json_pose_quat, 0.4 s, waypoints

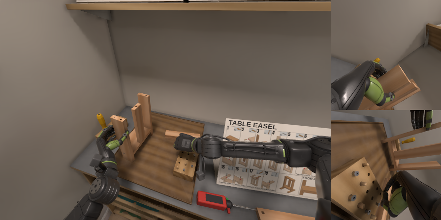R 490 -201 74, 50 -30 -82, 51 86 -1, 0, tips 18 36 106, 19 54 107, 7 44 66, -10 42 59, -21 41 54. L 523 80 226, 79 -61 0, -61 -79 -1, 53, tips 15 -12 124, 21 -80 125, 4 -81 125, -12 -81 122, -27 -76 109. Base. Head -13 38. Camera 106 -20 631, 77 -17 -61, -22 -98 0
{"right": {"position": [0.490, -0.201, 0.074], "rotation": [0.292, 0.249, 0.920, -0.082], "gripper": 0.000, "thumb": [0.018, 0.036, 0.106], "index": [0.019, 0.054, 0.107], "middle": [0.007, 0.044, 0.066], "ring": [-0.010, 0.042, 0.059], "little": [-0.021, 0.041, 0.054]}, "left": {"position": [0.523, 0.080, 0.226], "rotation": [0.225, 0.669, -0.229, 0.671], "gripper": 0.053, "thumb": [0.015, -0.012, 0.124], "index": [0.021, -0.080, 0.125], "middle": [0.004, -0.081, 0.125], "ring": [-0.012, -0.081, 0.122], "little": [-0.027, -0.076, 0.109]}, "base": [0.000, 0.000, 0.000], "head": [-0.222, 0.659]}

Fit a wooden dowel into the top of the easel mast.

{"right": {"position": [0.491, -0.201, 0.085], "thumb": [0.018, 0.038, 0.105], "index": [0.019, 0.053, 0.107], "middle": [0.007, 0.044, 0.068], "ring": [-0.010, 0.041, 0.060]}, "left": {"position": [0.524, 0.080, 0.225], "rotation": [0.227, 0.669, -0.227, 0.670], "gripper": 0.039, "thumb": [0.019, -0.065, 0.104], "index": [0.020, -0.049, 0.116], "middle": [0.004, -0.064, 0.121], "ring": [-0.012, -0.074, 0.121]}}
